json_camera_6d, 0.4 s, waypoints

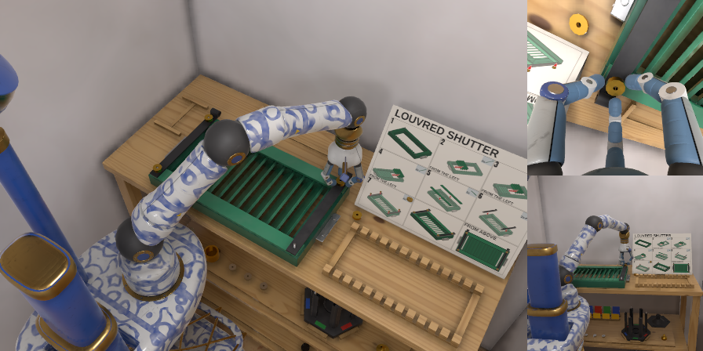R 210 8 1445, 3 62 78, -80 -45 39, 30, tips 0 -23 146, 19 11 146, -20 12 147. Base. Camera 1220, -3 -62 -78
{"arm": {"position": [0.210, 0.008, 1.445], "rotation": [-0.598, 0.635, -0.488, -0.801, -0.455, 0.390], "gripper": 0.030, "thumb": [0.000, -0.023, 0.146], "index": [0.019, 0.011, 0.146], "middle": [-0.020, 0.012, 0.147]}, "base": [0.000, 0.000, 0.000]}

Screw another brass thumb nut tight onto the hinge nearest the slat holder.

{"arm": {"position": [0.209, 0.012, 1.450], "rotation": [0.104, 0.779, -0.618, -0.994, 0.098, -0.044], "gripper": 0.029, "thumb": [0.000, -0.023, 0.146], "index": [0.020, 0.011, 0.146], "middle": [-0.020, 0.012, 0.147]}, "base": [0.000, 0.001, 0.000]}
